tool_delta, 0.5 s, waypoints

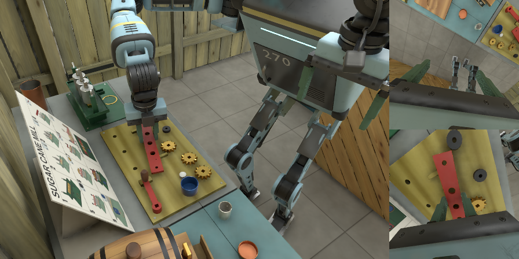R -124 615 639, 0 100 -1, 96 1 30, 33. L 261 326 426, 0 100 0, -73 0 68, 110. Base. Camera 641, 2 67 74, 100 -2 0

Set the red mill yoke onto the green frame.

R551465433499500494467 L500500500
